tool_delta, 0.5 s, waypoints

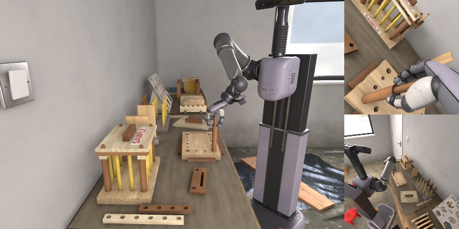R 177 322 915, 0 100 1, -100 0 4, 19, tips 13 21 105, 20 54 105, 5 53 105, -9 34 53. Base. Camera 483, -1 28 96, 100 2 0

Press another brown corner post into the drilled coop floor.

R466509428500500500514t500494500i500508500m500509500r500500502
